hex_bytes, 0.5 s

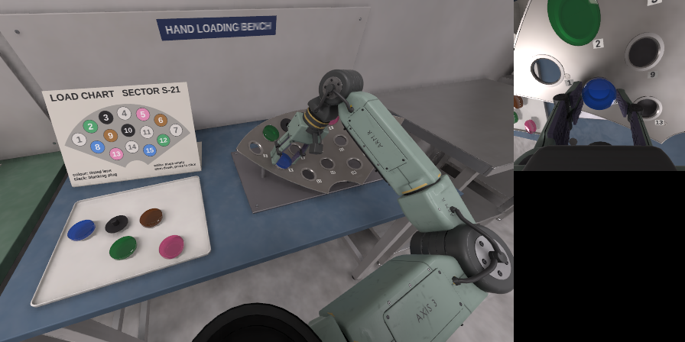R 86 373 471, -37 91 18, 92 34 17, 56. Base. Head 0 42. Camera 1336, 0 67 74, 100 0 0

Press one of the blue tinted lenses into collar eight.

8057FE8CB8008008009C0800800800800800
